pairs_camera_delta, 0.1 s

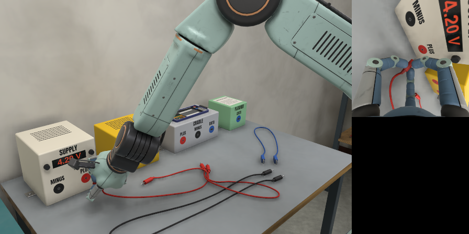R -204 174 849, -50 48 72, 33 -66 68, 10, tips 0 -14 132, 10 6 132, -12 7 132. Base. Camera 514, 0 -93 -36

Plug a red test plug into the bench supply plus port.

position x=-9 y=+1 z=+11 rotation rx=+0.5 ry=+0.5 rz=+2.9 grip=-10 thumb thumb_x=+0 thumb_y=+4 thumb_z=-3 index index_x=+1 index_y=+0 index_z=+0 middle middle_x=+5 middle_y=-6 middle_z=-5 | base forward=+0 left=+0 turn_left=+0.0
